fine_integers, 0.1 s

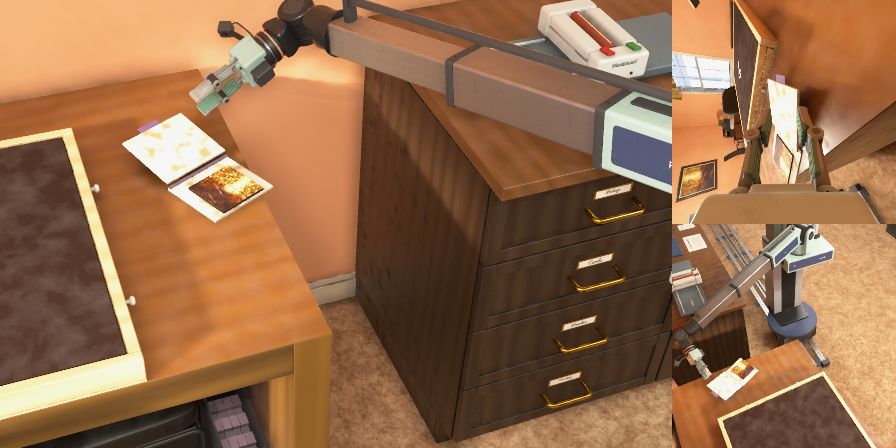R 638 -819 68, 88 23 -42, -33 -34 -88, 32. Base. Camera 958 668 1087, -27 -71 -65, -94 34 2
63792,-81921,6787,-18492,10980,-9670,3202,0,0,0

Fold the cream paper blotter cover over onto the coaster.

65806,-81620,4159,-18492,10991,-9674,3202,-12,0,0
